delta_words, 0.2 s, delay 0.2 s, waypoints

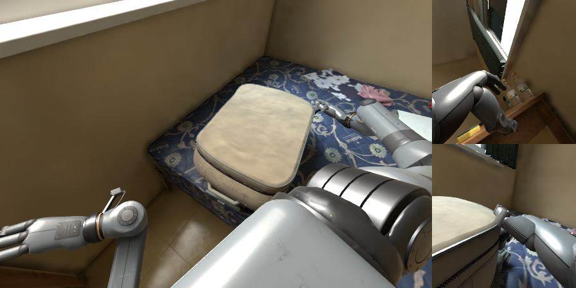R 474 540 615, -49 80 33, 17 -29 94, 8, tips 77 85 67, 25 66 124, 6 153 101, -22 144 97. L -424 425 70, -85 45 -26, 41 89 20, 73, tips 17 -2 123, 28 -91 125, 6 -91 125, -17 -91 121. Base. Head -38 50. Camera 722, 0 76 64, 100 0 0

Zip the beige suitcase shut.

R left 40 up 10 away 50 tipnear 11 cw 5 tipright 3 open 4t499500500i500510502m500499500r500500500 L left 1 down 1 tipaway 0 close 1t499499501i500500499m500500500r500500500 E500500
